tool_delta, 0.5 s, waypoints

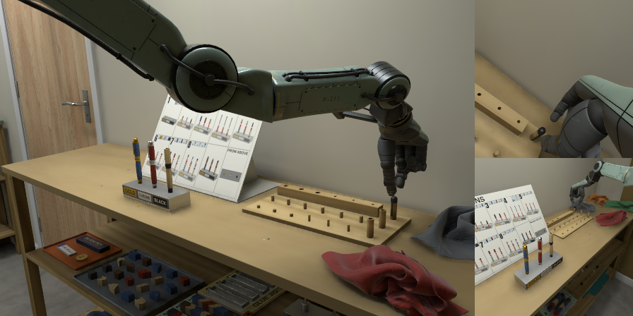R 330 321 937, 2 100 2, 64 -3 76, 15, tips 19 33 149, 20 81 150, 8 53 90, -13 48 80. Camera 414, -1 26 97, 100 4 0

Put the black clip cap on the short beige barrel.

R503500534499500498501t501500500i500500500m500500500r500500500
